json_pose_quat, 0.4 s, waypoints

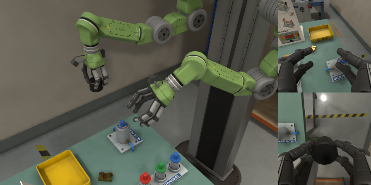R 473 -304 1033, 1 0 -100, -7 -100 0, 39, tips 19 -28 146, 18 28 146, -18 27 146, -18 -28 146. L 505 -20 1062, 72 -33 -61, -42 -91 -1, 54, tips 18 35 147, 18 -35 146, -18 -35 146, -18 35 146. Base. Camera 957 464 1679, -54 -57 -62, -72 69 0
{"right": {"position": [0.473, -0.304, 1.033], "rotation": [0.001, -0.999, 0.034, -0.003], "gripper": 0.039, "thumb": [0.019, -0.028, 0.146], "index": [0.018, 0.028, 0.146], "middle": [-0.018, 0.027, 0.146], "ring": [-0.018, -0.028, 0.146]}, "left": {"position": [0.505, -0.020, 1.062], "rotation": [0.090, 0.877, -0.195, 0.431], "gripper": 0.054, "thumb": [0.018, 0.035, 0.147], "index": [0.018, -0.035, 0.146], "middle": [-0.018, -0.035, 0.146], "ring": [-0.018, 0.035, 0.146]}, "base": [0.000, 0.000, 0.000]}

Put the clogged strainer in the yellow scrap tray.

{"right": {"position": [0.473, -0.303, 1.033], "rotation": [-0.001, -0.999, 0.033, -0.002], "gripper": 0.024, "thumb": [0.018, -0.004, 0.137], "index": [0.020, -0.008, 0.130], "middle": [-0.016, -0.009, 0.130], "ring": [-0.016, 0.008, 0.130]}, "left": {"position": [0.487, -0.093, 1.030], "rotation": [0.124, 0.858, -0.248, 0.433]}}
